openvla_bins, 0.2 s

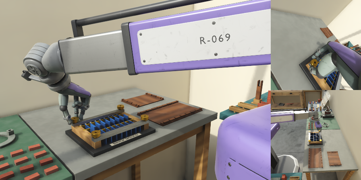R -193 88 738, 1 96 27, 48 -24 84, 24, tips 15 27 122, 24 66 123, 6 66 122, -8 28 65, -17 31 57. Base. Camera 337, -1 -96 -27

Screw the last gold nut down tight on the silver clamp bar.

128 128 128 126 51 106 76 128 127 128 128 128 128 128 128 128 128 128 129 128 128 128 128 128 128
